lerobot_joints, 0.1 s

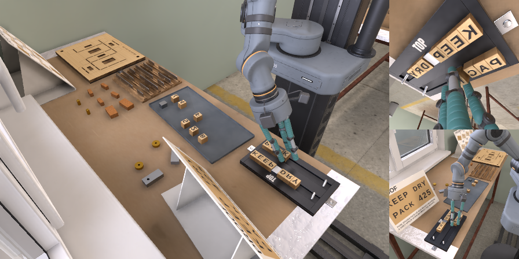R joints 61 -98 40 110 47 37 -21, 385 210 845, -13 45 -88, -5 -89 -45, 31. Torso joints 718. Base. Camera 948 442 1474, -48 -55 -69, -74 68 -3
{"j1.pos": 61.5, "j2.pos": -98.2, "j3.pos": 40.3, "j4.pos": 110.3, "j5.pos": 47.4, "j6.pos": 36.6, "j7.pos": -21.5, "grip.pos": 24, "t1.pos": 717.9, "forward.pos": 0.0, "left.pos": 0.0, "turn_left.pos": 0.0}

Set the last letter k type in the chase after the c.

{"j1.pos": 62.5, "j2.pos": -99.0, "j3.pos": 40.6, "j4.pos": 110.3, "j5.pos": 48.5, "j6.pos": 36.1, "j7.pos": -22.7, "grip.pos": 20, "t1.pos": 717.9, "forward.pos": 0.0, "left.pos": 0.1, "turn_left.pos": 0.0}
